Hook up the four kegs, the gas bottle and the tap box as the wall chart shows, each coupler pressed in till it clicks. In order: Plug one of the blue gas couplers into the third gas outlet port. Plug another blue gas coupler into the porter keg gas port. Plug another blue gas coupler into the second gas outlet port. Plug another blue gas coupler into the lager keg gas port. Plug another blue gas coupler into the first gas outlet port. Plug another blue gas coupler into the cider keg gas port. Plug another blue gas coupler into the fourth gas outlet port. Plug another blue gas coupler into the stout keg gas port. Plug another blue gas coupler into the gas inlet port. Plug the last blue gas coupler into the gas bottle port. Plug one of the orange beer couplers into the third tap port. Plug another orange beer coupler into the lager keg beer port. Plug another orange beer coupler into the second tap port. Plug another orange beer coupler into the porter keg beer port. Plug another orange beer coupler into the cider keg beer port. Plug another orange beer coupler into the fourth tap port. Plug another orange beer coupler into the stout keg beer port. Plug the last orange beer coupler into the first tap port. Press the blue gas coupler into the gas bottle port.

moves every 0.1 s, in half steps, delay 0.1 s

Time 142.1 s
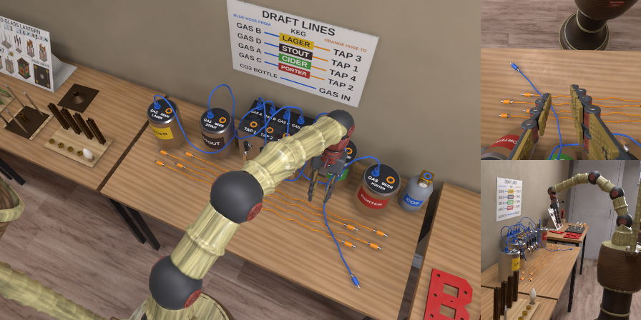C558 R549785386486596477414500551032e486680335

R553512419520584482500
R553516419517584479500
R553518421513584478500
R552524423509586477500
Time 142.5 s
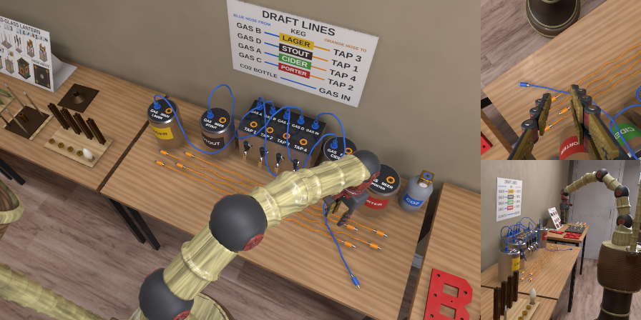C558 R559788371491599495453500588032e486676323

R554528425505586476500
R552534427499586477500
R549540430496586479500
R544548435493586482500
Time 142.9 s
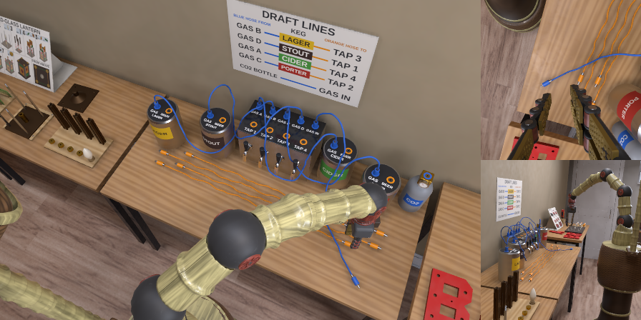C558 R571796355505600499515500599032e486675314

R539556441493586486500
R536570446494586491500
R532586451497586495500
R527606459498580498500
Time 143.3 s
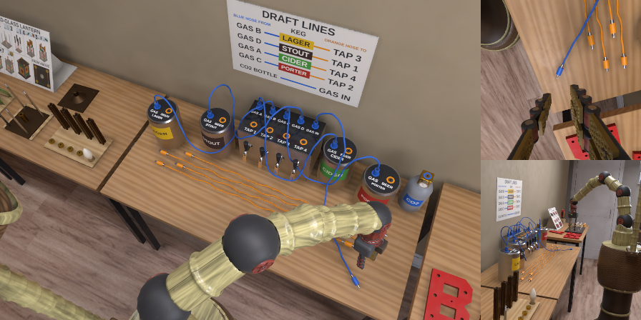C558 R579809343509599490571500570032e492680314

R521620468498566498500
R511626478498536498500
R502616488498512498500
R497592495
